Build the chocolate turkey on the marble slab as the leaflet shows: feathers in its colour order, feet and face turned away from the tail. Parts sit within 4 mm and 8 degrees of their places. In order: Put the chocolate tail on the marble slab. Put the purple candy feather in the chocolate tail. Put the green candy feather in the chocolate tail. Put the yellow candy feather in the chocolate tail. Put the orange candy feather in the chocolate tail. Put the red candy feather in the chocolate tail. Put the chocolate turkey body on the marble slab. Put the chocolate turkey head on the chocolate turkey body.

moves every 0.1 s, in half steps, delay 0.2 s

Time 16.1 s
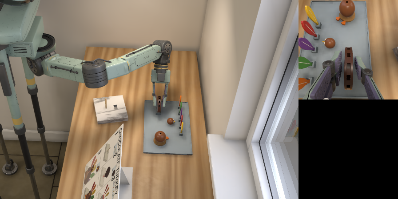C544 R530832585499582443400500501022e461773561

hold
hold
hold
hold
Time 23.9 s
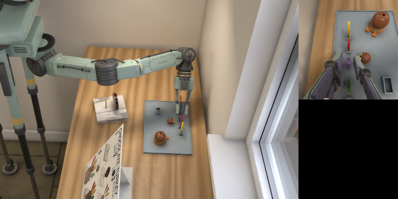C544 R555832573498582443400500502022e472780573

hold
hold
R500500500500500500478
hold
hold
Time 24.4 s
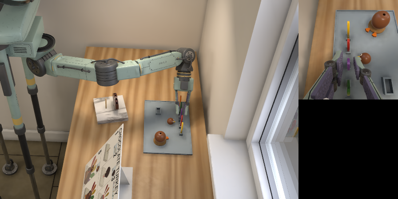C544 R554832573499582443400500502022e472780573

hold
hold
hold
hold
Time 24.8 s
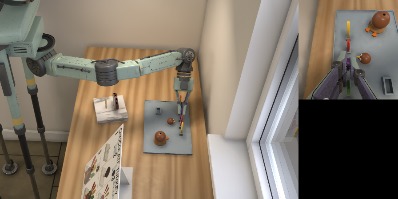C544 R554832573499582443400500502004e472780573

hold
R500498500
R500486500e497486503
R496470500502500499500
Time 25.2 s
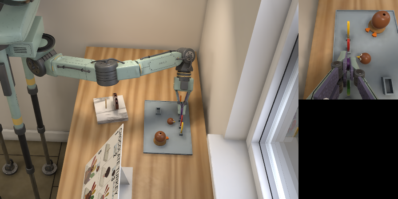C544 R554832573499582443400500502004e472780573

R471458496511498500500
R441458491522494502500
R414464484531492503500e422472410
R402474484536492505500e410480406
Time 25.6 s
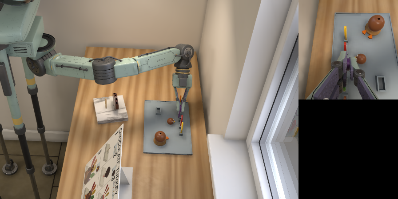C544 R553827573499583445400500501004e470777571

R395482485539492506500e405492410
R393486484539490506500e400506412
R390486482541490506500e395516418
R391488484541492506500e396526426
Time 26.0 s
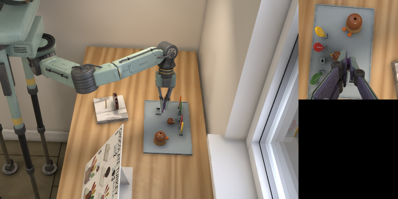C544 R531821570500595469400498494004e452772552

R392488486541492506500e396528437
R394490487539490506500e391514450
R394492487539490506500e392512460
R395492489539490506500e396524465
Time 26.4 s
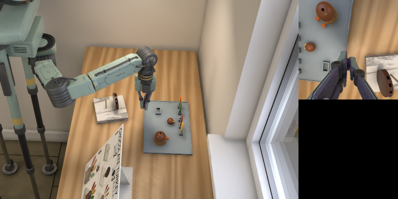C544 R509818567499600496401499487004e431776537

R412496495532492505500e412514478
R434500500525494503500e429502489
R455504505517496504500
R470506505511496502500
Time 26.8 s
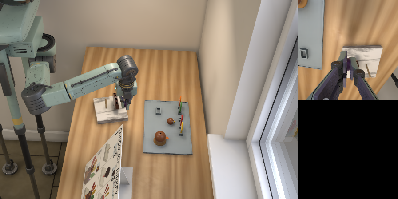C544 R490817565496598519402500480004e409779530

hold
hold
R501500502
hold
